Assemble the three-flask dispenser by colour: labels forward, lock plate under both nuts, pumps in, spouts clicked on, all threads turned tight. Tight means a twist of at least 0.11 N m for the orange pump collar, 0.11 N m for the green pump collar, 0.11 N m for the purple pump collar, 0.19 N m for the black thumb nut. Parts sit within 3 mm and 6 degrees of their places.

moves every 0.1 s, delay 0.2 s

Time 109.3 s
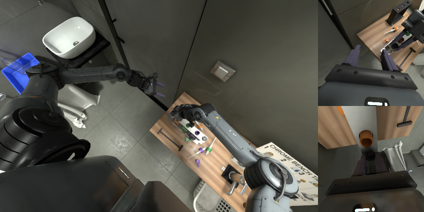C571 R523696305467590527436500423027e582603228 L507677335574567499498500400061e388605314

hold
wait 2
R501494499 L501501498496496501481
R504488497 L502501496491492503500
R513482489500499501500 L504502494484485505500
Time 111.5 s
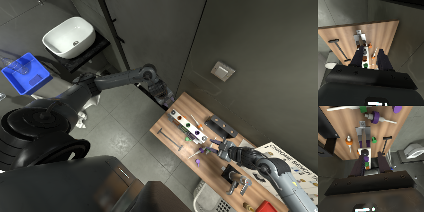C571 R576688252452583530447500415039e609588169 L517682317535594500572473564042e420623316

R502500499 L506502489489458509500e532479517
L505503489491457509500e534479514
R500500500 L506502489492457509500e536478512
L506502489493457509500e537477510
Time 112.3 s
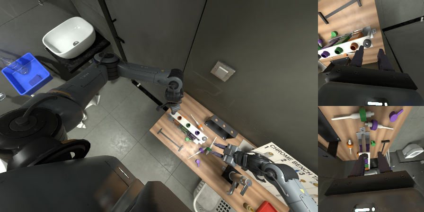C571 R580689248451582530448500415039e609587166 L523685307509600500458503591042e449604329

L501521497499487503500e514496497
L500524498e507503496
L501522499500499500500
L500517500
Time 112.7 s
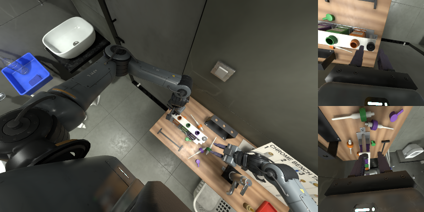C571 R580688248451582530448500415039e609586166 L524691304499600500425500567042e461598328

L500510500500500499480
L500504500
L500502500500500500500
hold
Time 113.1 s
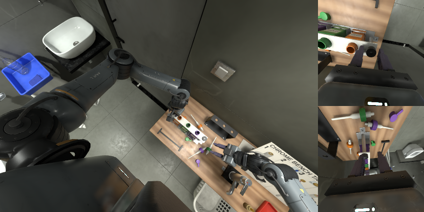C571 R580689248451582530448500415039e609587166 L524697304500600500425500566042e461601327

L500500500
hold
hold
hold
L500500500500523500500
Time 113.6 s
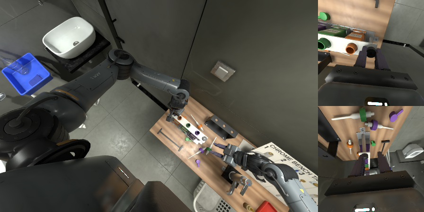C571 R580689248451582530448500415039e609587166 L524698304500600500425500566027e461601327

L500501500500545500500
L500501500500553500500
L500501500500553500500e508485503
L500501500500553500500
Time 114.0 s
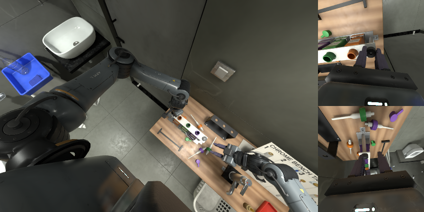C571 R580689248451582530448500415039e609587166 L524698304500600500460500592027e462599328

L500501500500553500500
L500501500500554500500
L500501500500554500500e510485501
L500501500500554500500
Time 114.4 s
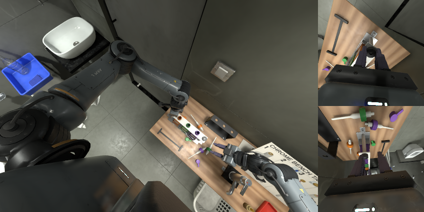C571 R583688245451582530448500415039e613586164 L528697302500600500539500592027e468592326

L500501500500553500500
L500501500500553500500e511485499
L500501500500554500500
L500501500500554500500
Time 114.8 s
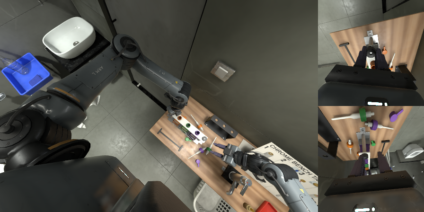C571 R580689248451582530448500415039e609587166 L524698304500600500593500536027e469587329

L500501500500553500500e507492498
L500501500500553500500e503496499
L500501500500553500500e500499500
L500501500500553500500e500500500
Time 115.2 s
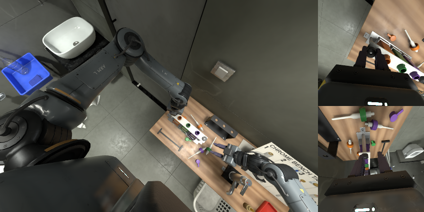C571 R580689248451582530448500415039e609587166 L524698304500600500590500456027e473581329

L500501500499553500500e500500500
L500501500499554500500e500500500
L500501500499553500500e499503500
L500501500499553500500e500501500
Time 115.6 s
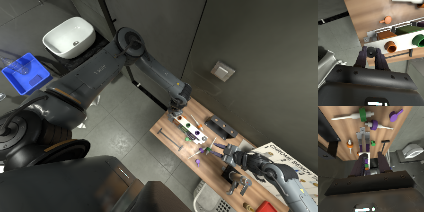C571 R583688245451582530448500415039e613586164 L528697302500600500530500405027e477580326

L500501500499553500500e500501500
L500501500499554500500e499503500
L500501500500553500500e500500500
L500501500500553500500e500501500
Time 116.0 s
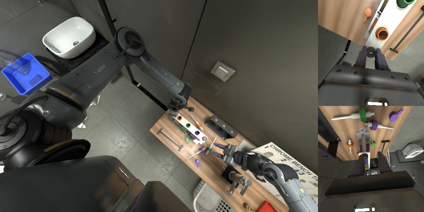C571 R580689248451582530448500415039e609587166 L524698304500600500452500412027e473580328

L500501500500554501500
L500501500500553501500
L500501500500552500500
L500501500500544501500
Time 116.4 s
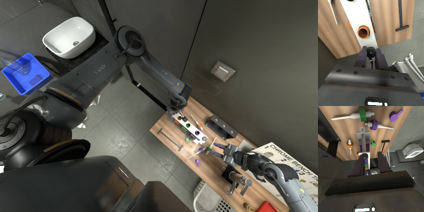C571 R580689248451582530448500415039e609587166 L524698304500600500403500475026e474579328

L500501500500536501500
L501501499500532500510e526475485
L500501499500523500500e532469480
L500501500500510500500
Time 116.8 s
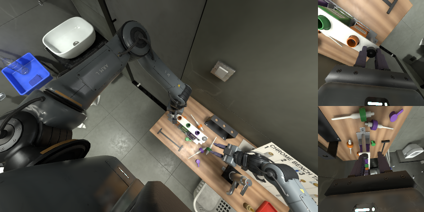C571 R580689248451582530448500415039e609587166 L524698304500600500407500537026e478574326

hold
hold
L500499500500486500500
L501500499500464500500e485517511
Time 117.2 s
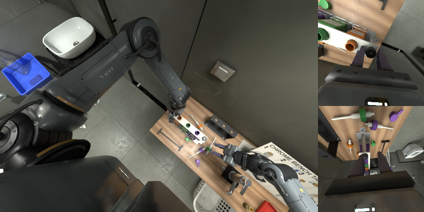C571 R583688245451582530448500415039e613586164 L528698302500600500414500551037e490565319

L501500499500451500500e471532518
L499500500500448501500e467538517
L499500502500447501500
L500501501500447500500
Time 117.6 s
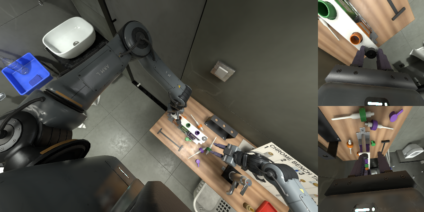C571 R583688245451582530448500415039e613586164 L528697302500600500400500498037e483572323

L501500500501448500500
L500500500501448500500
L500500499500448500500
L500500500500447500500
